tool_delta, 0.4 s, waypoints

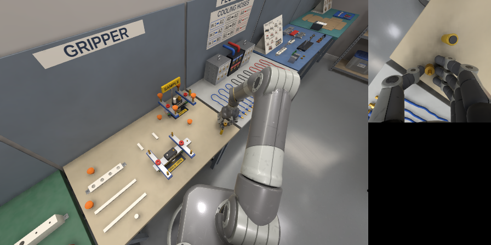R 299 849 621, 0 100 0, -99 0 11, 23, tips 0 -24 176, 30 20 178, 0 23 178, -30 20 178. Base. Camera 1725, 0 80 59, 100 0 0

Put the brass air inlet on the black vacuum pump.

R501501479500500498484t500505499i500498499m500495498r500498500 B500500500
